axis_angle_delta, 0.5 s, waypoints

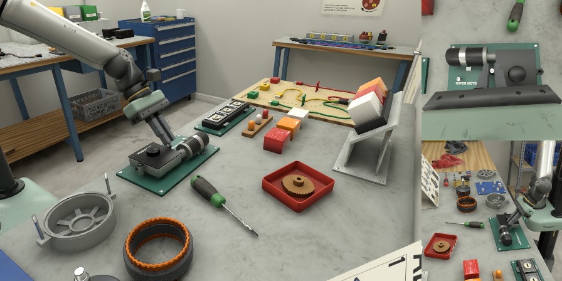R 330 419 68, 61 6 -79, 10 -99 0, 9. Base. Camera 784 -44 415, -50 72 -48, 82 57 0

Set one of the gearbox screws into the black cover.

position: 0.0 0.1 -0.4; rotation: 0.99 0.10 -0.07 0.1; gripper: 2.4
base: 0.0 0.0 0.0
